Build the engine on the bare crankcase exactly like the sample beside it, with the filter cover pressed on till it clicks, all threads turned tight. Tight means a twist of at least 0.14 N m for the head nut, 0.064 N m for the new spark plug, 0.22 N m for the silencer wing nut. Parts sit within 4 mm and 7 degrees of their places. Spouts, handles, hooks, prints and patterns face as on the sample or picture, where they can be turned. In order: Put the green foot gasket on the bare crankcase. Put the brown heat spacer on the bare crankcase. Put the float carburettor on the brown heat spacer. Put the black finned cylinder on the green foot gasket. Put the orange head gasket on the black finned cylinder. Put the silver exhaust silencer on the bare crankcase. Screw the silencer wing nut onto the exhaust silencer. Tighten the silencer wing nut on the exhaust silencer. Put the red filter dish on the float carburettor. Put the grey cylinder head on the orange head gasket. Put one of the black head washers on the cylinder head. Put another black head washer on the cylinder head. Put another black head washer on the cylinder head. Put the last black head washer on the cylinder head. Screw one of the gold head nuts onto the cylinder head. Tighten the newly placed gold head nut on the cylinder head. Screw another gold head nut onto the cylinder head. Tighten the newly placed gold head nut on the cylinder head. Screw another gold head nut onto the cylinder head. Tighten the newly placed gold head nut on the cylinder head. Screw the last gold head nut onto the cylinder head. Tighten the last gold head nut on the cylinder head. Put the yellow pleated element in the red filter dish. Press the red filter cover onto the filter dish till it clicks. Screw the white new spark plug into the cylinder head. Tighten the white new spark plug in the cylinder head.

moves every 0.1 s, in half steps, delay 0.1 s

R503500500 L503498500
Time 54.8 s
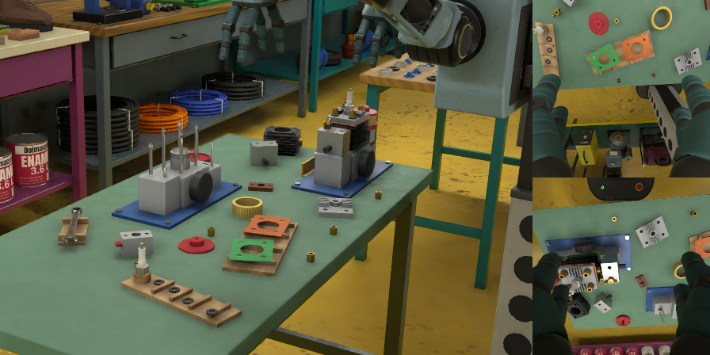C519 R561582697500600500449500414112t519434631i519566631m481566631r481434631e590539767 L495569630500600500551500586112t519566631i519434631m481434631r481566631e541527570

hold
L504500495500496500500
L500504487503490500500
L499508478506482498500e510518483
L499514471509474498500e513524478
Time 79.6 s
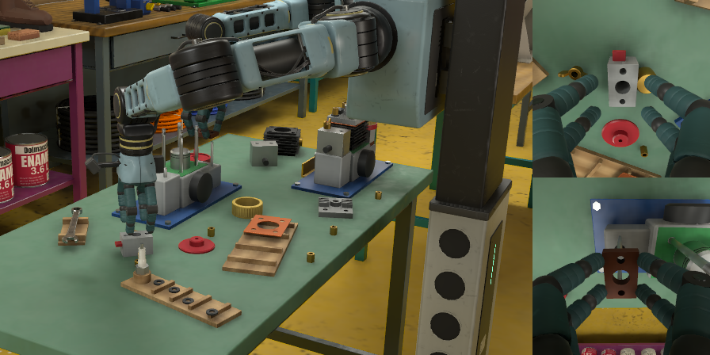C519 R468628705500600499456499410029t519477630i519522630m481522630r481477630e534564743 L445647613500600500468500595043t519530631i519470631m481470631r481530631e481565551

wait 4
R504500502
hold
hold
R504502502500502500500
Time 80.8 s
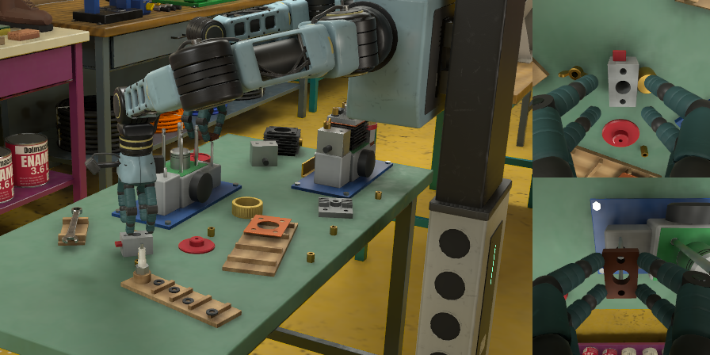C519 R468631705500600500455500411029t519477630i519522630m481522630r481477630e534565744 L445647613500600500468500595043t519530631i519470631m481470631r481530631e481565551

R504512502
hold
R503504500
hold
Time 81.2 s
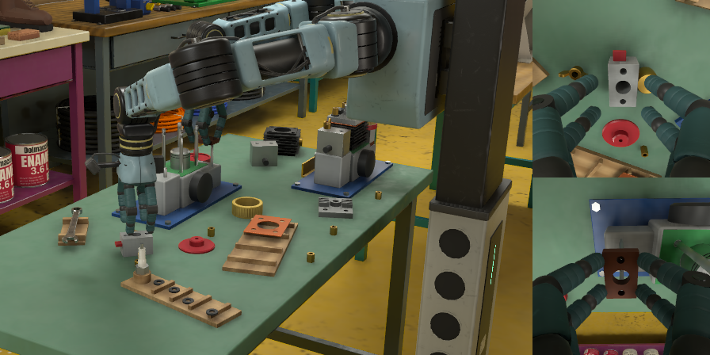C519 R468632705500600500455500411029t519477630i519522630m481522630r481477630e534565743 L445647613500600500468500595043t519530631i519470631m481470631r481530631e481564551

hold
hold
R503510500 L501506502
R503522500 L500514503
R503536500 L500524503
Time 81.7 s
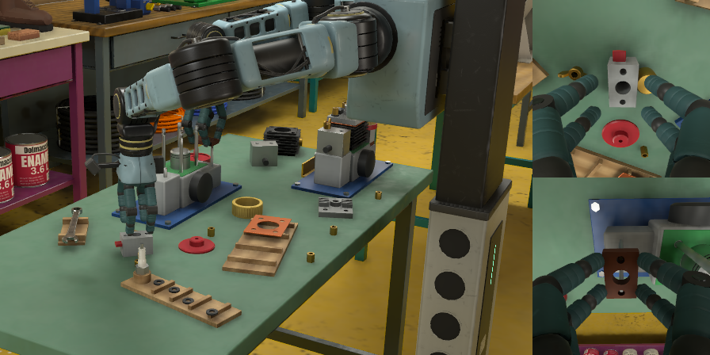C519 R468633705500600500455500411029t519477630i519522630m481522630r481477630e534565743 L444648613500600500468500595043t519530631i519470631m481470631r481530631e481565552

R503544500 L500528503
R503548500 L500528500
R503546500 L503522500
R504538502 L503512500
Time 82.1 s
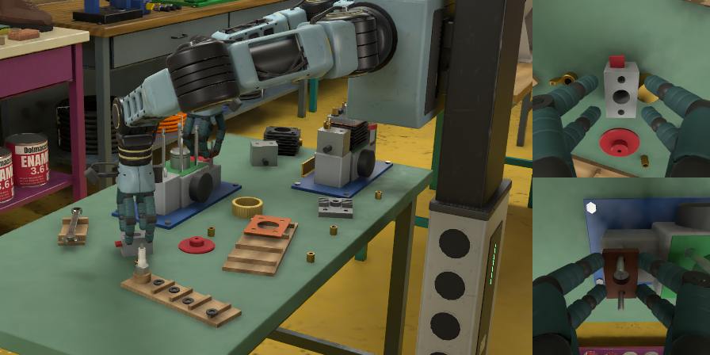C519 R468641705500600500455500411029t519477630i519522630m481522630r481477630e534568742 L444653613500600500468500595043t519530631i519470631m481470631r481530631e480566553

R503528500
L503502500
R503506500
Lt500501501
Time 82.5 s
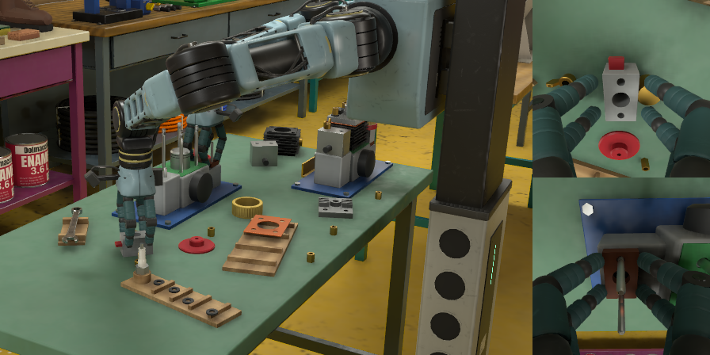C519 R468645705500600500455500411029t519477630i519522630m481522630r481477630e534571741 L444654614500600500468500595043t519529631i519470631m481470631r481530631e480567553

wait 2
Rt500505499i500493498m500492498r500508498 Lt500489500i500511500m500511500r500489500
Rt500501500i500501500m500501500r500501500 Lt500494499i500508499m500508499r500492499
Rt500498500i500502500m500502500r500498500 Lt500488497i500517496m500517496r500482496
Rt500496500i500504500m500504500r500496500 Lt499486495i500523492m500522492r500476492
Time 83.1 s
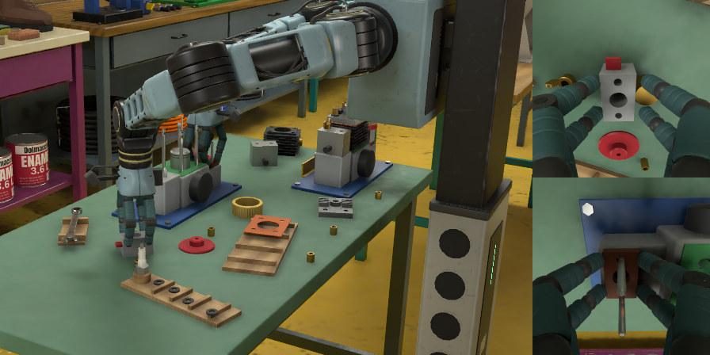C519 R469645705500600500455500411030t519477631i519523630m481523631r481477631e534571741 L444654614500600500468500595035t519525631i519474631m481474631r481527631e480567553

Rt500496500r500496500
Li500519493r500481493
Rt500498500i500502500m500502500r500498500
Rr500498500
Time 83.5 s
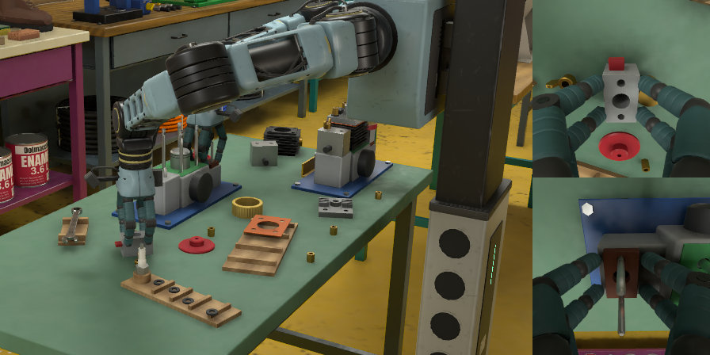C519 R468645705500600500455500411039t519472631i519527630m481527631r481473631e534571741 L444654613500600500468500595028t518522630i519477630m481478630r481522630e480567553

Ri500502500m500502500
Rt500499500
hold
Ri500501501
R503492500
R503482500
R501458502
R501430502
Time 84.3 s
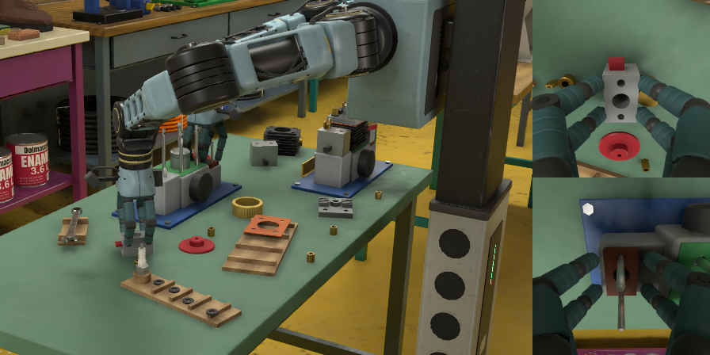C519 R468643705500600500455500411042t519471631i519529631m481529631r481472631e534570742 L444654613500600500468500595028t518522630i519477630m481478630r481522630e480567554

R502406503e500452510 L503494500
R504394502 L503488500
R503402500 L503478500
R504424499 L503464500
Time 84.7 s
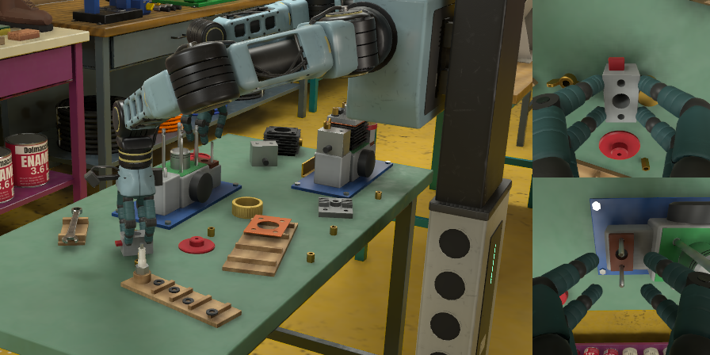C519 R468627705499600500455500411042t519471631i519529631m481529631r481472631e535562744 L444653613500600500468500595028t518522630i519477630m481478630r481522630e480566553

R504452502 L501460502
R504476502 L501462502
L503474500
hold
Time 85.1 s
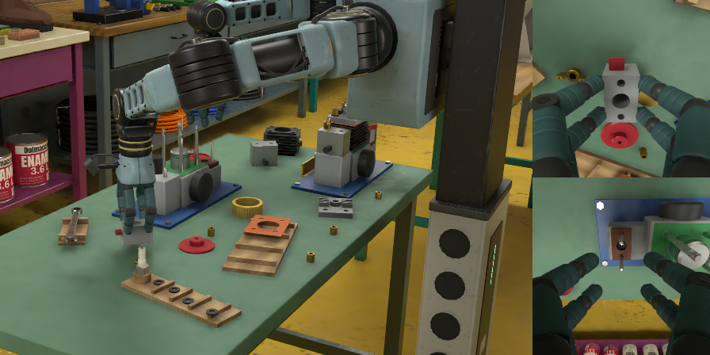C519 R468621705500600500455500411042t519471631i519529631m481529631r481472631e535560744 L444647613500600500468500595028t518522630i519477630m481478630r481522630e481565552

hold
hold
hold
R503486500t500487501i500512500m500513501r500487501 L501484502
R504470502t500479501i500521500m500521501r500478501 L502468503
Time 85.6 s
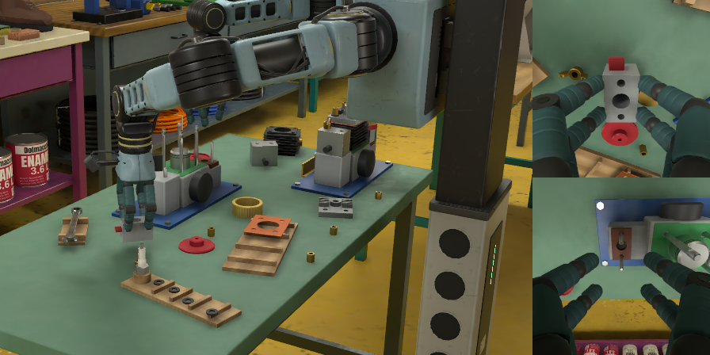C519 R468621705500600500455500411042t519471631i519529631m481529631r481471631e535560744 L444647613500600500468500595028t518522630i519477630m481478630r481522630e481565551

R510450513500498500500t500481500r500480500 L504440509500502500500
R520438530500496500500 L509414518500504500500
R539448563500492500500 L511390539500510500500
R557468597500488500500e569482563 L517378560500514500500
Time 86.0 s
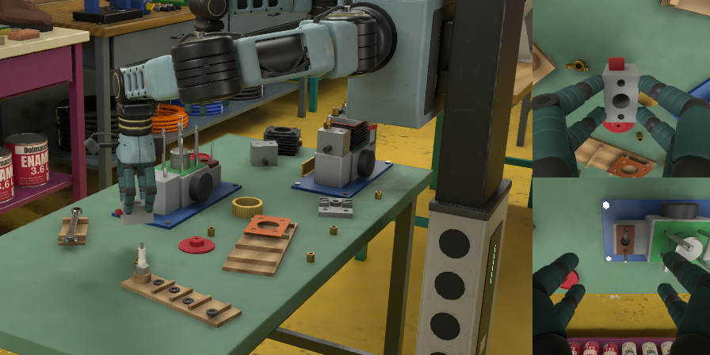C519 R470613708500600500456500410082t519451631i519549632m481548632r481452631e536557746 L444636615500600500469500595028t518522630i519477630m481478630r481522630e481563551

R570498622500484500500 L523380585500520500500e467466547
R577520635500482500500 L528390606500526500500e455464568
R579538638500482500500 L532406621500530500500e450462584
R581548637500482500500 L536422630499532498500e449466602
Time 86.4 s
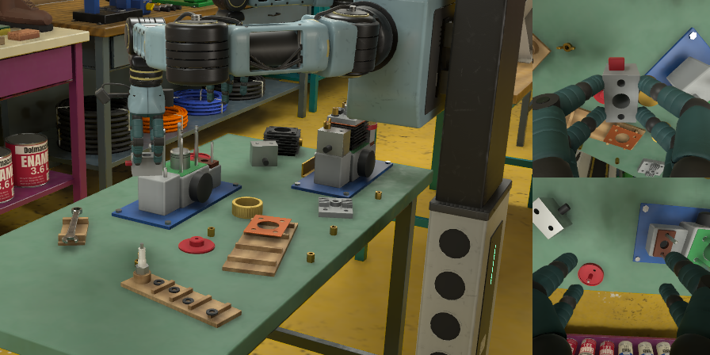C519 R481612728499600500464499407083t519450631i519550631m481549632r481450631e550555757 L448617629500600500481500598028t518522630i519477630m481478630r481522630e477558556

R581554637502482499500 L538436639500534500500
R580556635502482499500 L540448642500536500500
R580556635502482499500 L541458646502538499500t501489497i499519494m499518494r499481493
R577556632502482499500 L541466646502538499500i499519494m499518494r499481493
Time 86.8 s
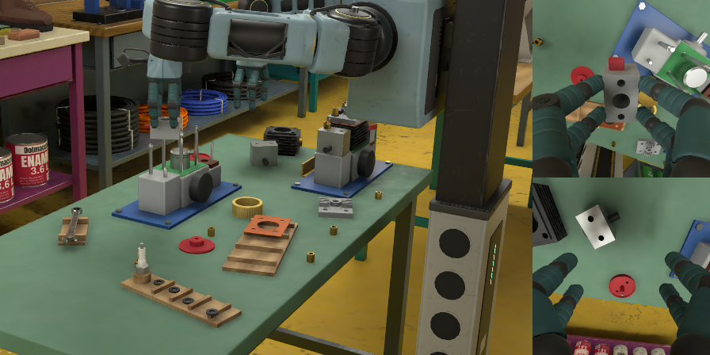C519 R494621751499600499475499403083t519450631i519550631m481549632r481450631e568559766 L454607652500600499501501600028t518522630i519478630m481478630r481522630e469552574

R577560632502482499500 L540474649503536500500i499519494m499518494r499481493
R574564627502482499500 L540482649503536500500i499519493m499518494r499481493
R568570612502484499500 L540496649503538500500i499519493m499518494r499481493
R555570591502488499500 L539510648503538500500i499519493m499518494r499481493
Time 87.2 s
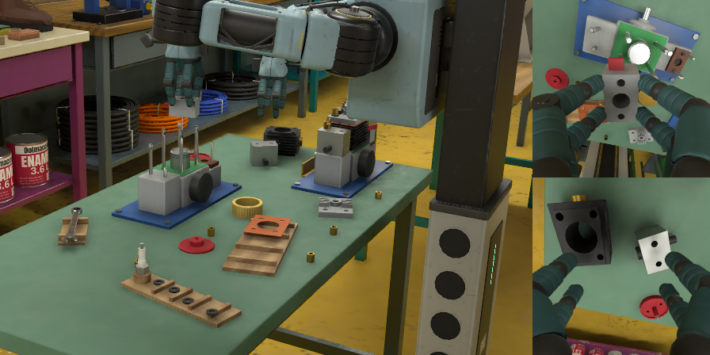C519 R507632773500600499485499401083t519450631i519550631m481549632r481450631e582562768 L461603678500600499522501598028t519522630i519477630m481478630r481522630e467550598

R537562560503492500500 L537536637503536500500i499519493m499518494r499481493
R521548532 L532560621504530502500i499519493m499518494r499481493
R510528510 L523582588504522502500i499519493m499518494r499481493
R503512500 L514592557504514502500i499519493m499518494r499481493
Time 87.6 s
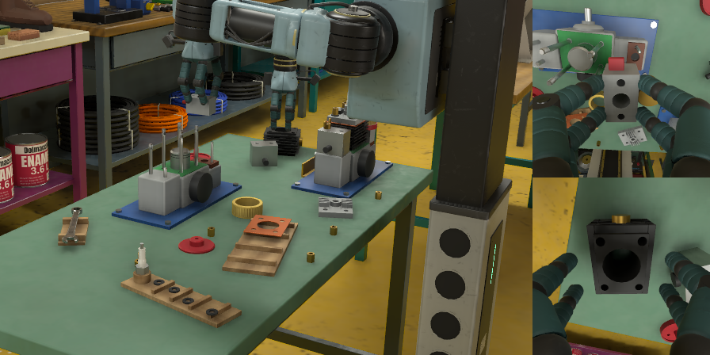C519 R513643783500600500490500401083t519450631i519550631m481549632r481450631e586565768 L468611702501600499542500591028t519522630i519477630m481478630r481522630e475555626

L506580525i499519493m499518494r499481493
R500498497500500500500 L503558508501504502500i499519493m499518494r499481493
L499532498i499519493m499518494r499481493
L500514497i499519493m499518494r499481493
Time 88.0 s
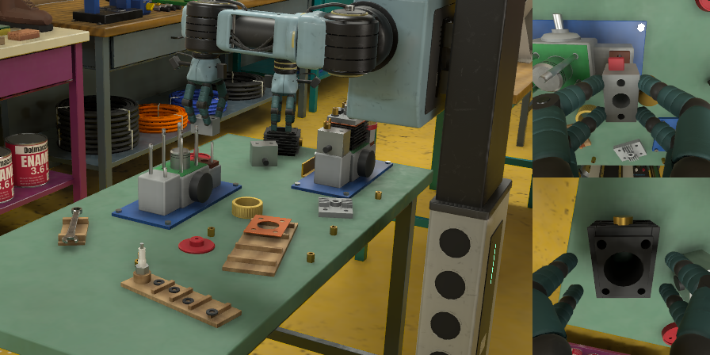C519 R513643783500600500490500401083t519450631i519550631m481549632r481450631e586565768 L469622706500600500545500589028t519522630i519477630m481478630r481522630e477560630

Li499519493m499518494r499481493
Li499519493m499518494r499481493
Li499519493m499518494r499481493
Li499519493m499518494r499481493
Li499519493m499518494r499481493
R502498496 Li499519493m499518494r499481493
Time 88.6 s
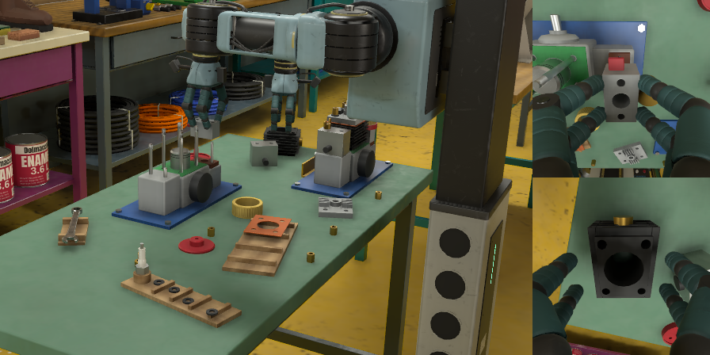C519 R513643783500600500490500401083t519450631i519550631m481549632r481450631e586565768 L469623706500600500546500589028t519522630i519477630m481478630r481522630e477560630

R500496493 L500498493i499519493m499518494r499481493
Li499519493m499518494r499481493
L500498493i499519493m499518494r499481493
Li499519493m499518494r499481493
Li499519493m499518494r499481493
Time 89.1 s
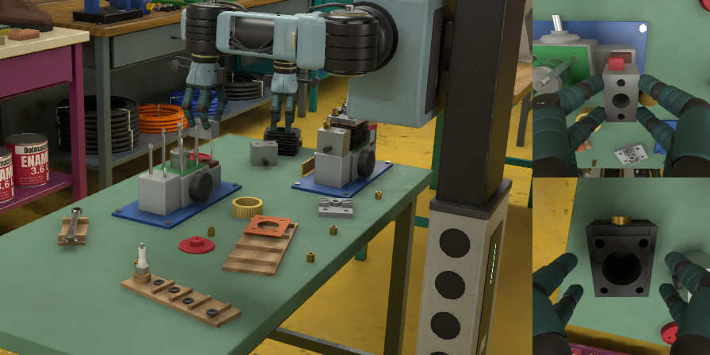C519 R513643783500600500490500401083t519450631i519550631m481549632r481450631e586565768 L468623706500600500545500589028t519522630i519477630m481478630r481522630e477560629

Li499519493m499518494r499481493
Li499519493m499518494r499481493
Li499519493m499518494r499481493
L502502496
L502508496503500500500
L502512496
L502514496
